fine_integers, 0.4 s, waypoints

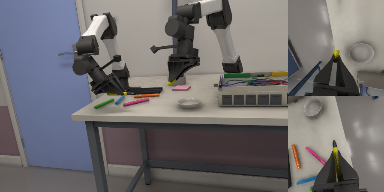R 459 -155 86, 0 54 -84, 99 -10 -6, 14. L 465 53 130, 27 -11 -96, -86 41 -29, 13. Camera 1396 209 332, -93 -27 -26, -25 96 -10
45926,-15481,8628,-19893,-17721,-5245,1383,46514,5347,12998,-15749,24959,-3527,1329

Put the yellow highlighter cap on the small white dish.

45100,-14521,6035,-18675,-19236,-5632,383,42780,7751,10816,-13321,27616,-2121,329
